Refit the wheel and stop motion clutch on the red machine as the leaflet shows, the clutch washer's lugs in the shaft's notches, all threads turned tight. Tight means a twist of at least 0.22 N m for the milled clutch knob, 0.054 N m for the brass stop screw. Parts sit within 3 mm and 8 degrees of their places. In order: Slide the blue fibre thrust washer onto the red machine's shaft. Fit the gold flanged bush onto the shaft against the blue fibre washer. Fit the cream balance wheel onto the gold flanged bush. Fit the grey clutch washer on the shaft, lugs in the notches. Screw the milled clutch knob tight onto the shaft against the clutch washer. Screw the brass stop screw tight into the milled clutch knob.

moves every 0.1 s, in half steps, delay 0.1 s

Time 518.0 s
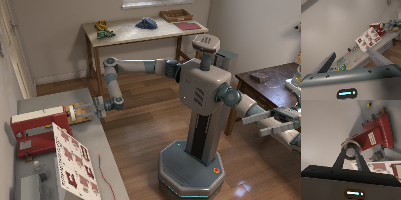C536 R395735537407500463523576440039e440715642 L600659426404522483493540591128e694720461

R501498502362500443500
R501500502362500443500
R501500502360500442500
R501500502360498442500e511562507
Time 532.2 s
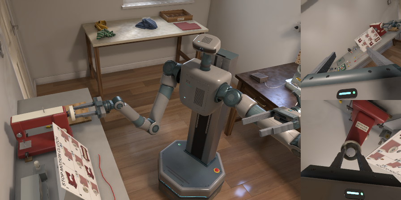C536 R395735537407500463534534412048e512798579 L600659426404522483493540591128e694720461

R504500505621500551500e398518629
R506498504631500555500
R506496504633500556500e383488640
R506498504636498557500
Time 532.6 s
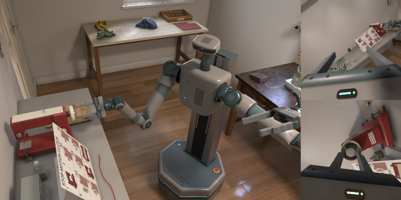C536 R395735537407500464518586453049e499801596 L600659426404522483493540591128e694720462

R504500505635498555500e381456635
R502502506635500555500
R502500506635500555500e389428613
R504500505635500555500
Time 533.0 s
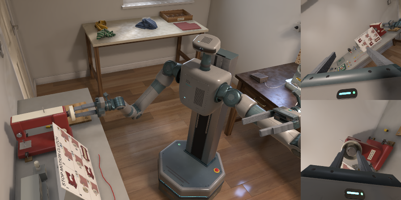C536 R396735537407499463489596525049e481796617 L600659426404522483493540591128e694720461

R504500505635500555500e398408596
R504500505635500555500
R502500508635500555500
R502500508635500554500e427400559
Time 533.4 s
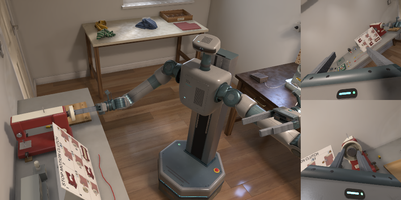C536 R397735537407499463467546582049e466782632 L600659426404522483493540591128e694721461

R502500506635500554500e432398551
R502500506635500555500
R502500506635500555500
R502500506635500555500e455410525
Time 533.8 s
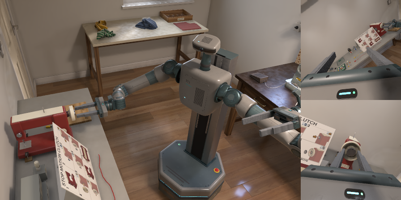C536 R397735537407499463465469588049e455767641 L600659426404522483493540591128e694721461

R504498505635500555500
R504498507635500555500
R504500505635500555500e470420510
R502500506613500546500
